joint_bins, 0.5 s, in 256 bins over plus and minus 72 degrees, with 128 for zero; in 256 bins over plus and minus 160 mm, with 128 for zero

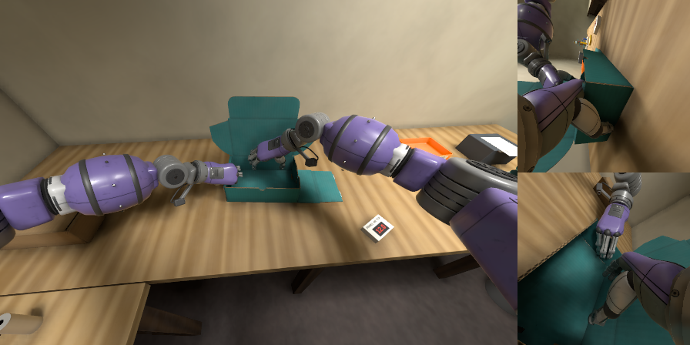R joints 93 31 -75 80 86 -50 -53, 597 -33 55, 34 -1 -94, 3 100 0, 79, tips 15 0 124, 21 94 126, 4 94 125, -12 95 122. L joints 91 50 -91 97 84 -17 -66, 570 92 23, 66 -11 -75, 7 99 -8, 5, tips 16 -30 125, 21 -49 125, 4 -51 124, -13 -51 123. Torso joints 440. Base. Head 0 46. Camera 163 0 474, 69 0 -72, 0 -100 0

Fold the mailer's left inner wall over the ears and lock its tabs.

128 128 128 128 128 128 128 208 128 128 128 128 128 128 128 128 128 127 128 127 128 128 128 128 128 128 128 0 128 128 128 128 128 128 128 128 128 128 128 128 128 128 128 128 128 128
